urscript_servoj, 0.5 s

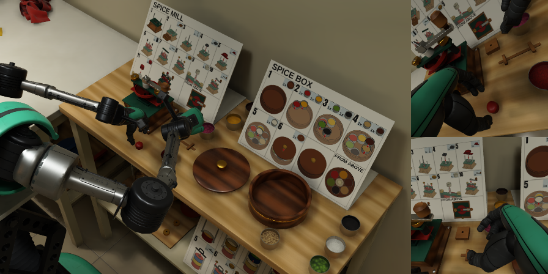R joints 49 59 -71 98 46 -24 83, 551 -173 126, 17 66 -73, 97 -25 0, 24, tips 16 20 124, 15 74 125, 6 43 74, -10 40 66, -21 39 59. L joints 48 7 -78 86 11 -89 87, 455 -66 58, 0 1 -100, -97 -24 0, 44, tips 15 -17 124, 24 -76 125, 6 -77 125, -10 -40 66, -21 -39 60. Torso joints 414. Base. Camera -247 -970 1231, 52 45 -72, 66 -75 0
servoj([0.8559, 1.0313, -1.2394, 1.7033, 0.8085, -0.4135, 1.4407]) # right
rq_move(191) # right
set_thumb([0.016, 0.020, 0.124]) # right
set_index([0.015, 0.074, 0.125]) # right
set_middle([0.006, 0.043, 0.074]) # right
set_ring([-0.010, 0.040, 0.066]) # right
set_little([-0.021, 0.039, 0.059]) # right
servoj([0.8422, 0.1304, -1.3614, 1.4939, 0.1894, -1.5575, 1.5158]) # left
rq_move(137) # left
set_thumb([0.015, -0.017, 0.124]) # left
set_index([0.024, -0.076, 0.125]) # left
set_middle([0.006, -0.077, 0.125]) # left
set_ring([-0.010, -0.040, 0.066]) # left
set_little([-0.021, -0.039, 0.060]) # left
set_torso([0.414])
set_base([0.000, 0.000, 0.0000])

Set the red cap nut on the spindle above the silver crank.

servoj([0.8557, 1.0307, -1.2391, 1.7034, 0.8077, -0.4145, 1.4418]) # right
servoj([0.7978, 0.1104, -1.3865, 1.3949, 0.1457, -1.4652, 1.5368]) # left
rq_move(136) # left
set_index([0.024, -0.077, 0.125]) # left
set_middle([0.006, -0.076, 0.125]) # left
set_base([0.000, 0.000, 0.0001])
